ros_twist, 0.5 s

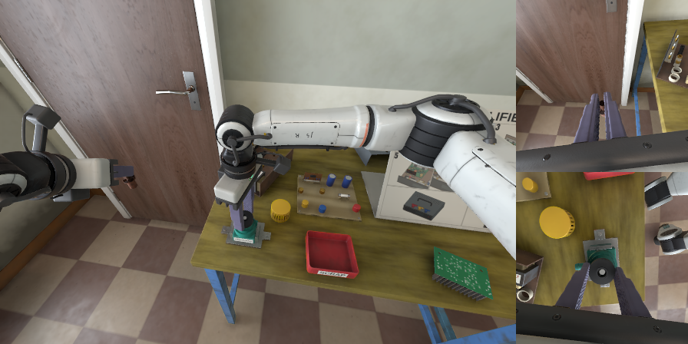R 453 -39 879, 0 0 -100, -83 56 0, 44. L 559 228 990, 74 -12 -66, -16 -99 0, 9. Base. Head -11 43. Camera 151 -16 1318, 72 -14 -68, -19 -98 0

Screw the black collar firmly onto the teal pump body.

right_twist: {linear: {x: 0.003, y: -0.008, z: 0.001}, angular: {x: 0.00, y: 0.00, z: 0.00}}
right_gripper: {position: 0.034}
left_twist: {linear: {x: 0.000, y: 0.000, z: 0.000}, angular: {x: 0.00, y: 0.00, z: 0.00}}
left_gripper: {position: 0.000}
cmd_vel: {linear: {x: 0.000, y: 0.000}, angular: {z: 0.000}}
head: {pan: 0.00, tilt: 0.00}
